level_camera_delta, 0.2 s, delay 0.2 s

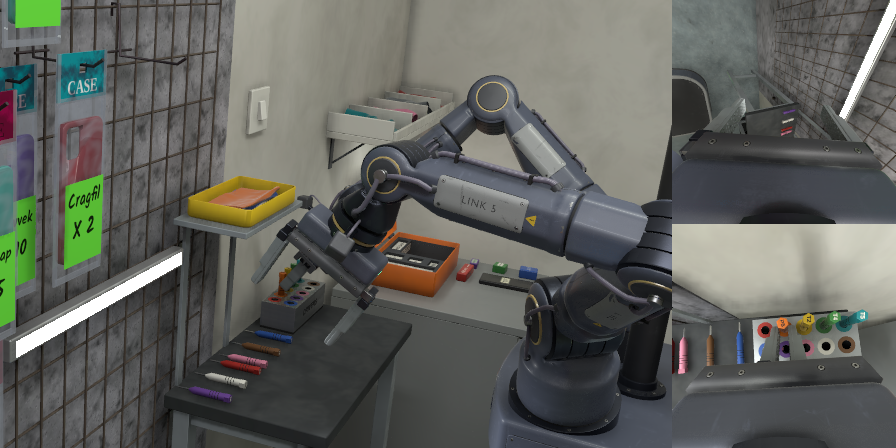R -31 628 1713, -55 81 20, 33 0 94, 12. L -6 423 1077, -45 87 22, -82 -50 28, 110. Base. Camera 713, 3 28 96, 99 -10 0

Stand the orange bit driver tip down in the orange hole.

R500500500500500500515 L500500500500500500500 B500500500
